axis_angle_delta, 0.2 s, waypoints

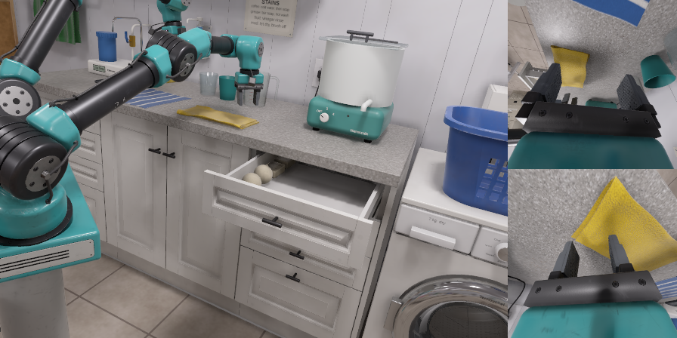R 764 154 1001, 5 1 -100, -96 27 -5, 50. L 628 505 1118, 11 -20 -97, 86 51 0, 92. Camera 11 -1024 1325, 52 76 -39, 84 -53 10

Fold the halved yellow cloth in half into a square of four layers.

right position: -0.3 -0.3 0.3; rotation: 0.00 0.06 -1.00 8.5
left position: 0.0 0.4 0.4; rotation: -1.00 -0.07 -0.01 0.5
